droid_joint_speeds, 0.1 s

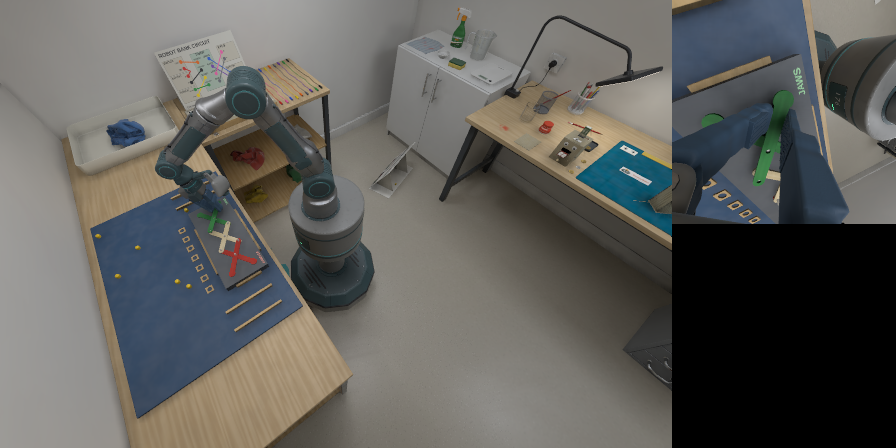R joints 27 19 111 3 66 -82, 404 -175 895, -23 17 -96, -78 56 29, 16. Torso joints 48. Base. Camera 406 668 1778, -31 -46 -83, -81 59 -2

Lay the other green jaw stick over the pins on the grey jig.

[0.00, 0.02, 0.01, 0.00, -0.03, 0.00, 0.88, 0.000, 0.000, 0.000, 0.00]
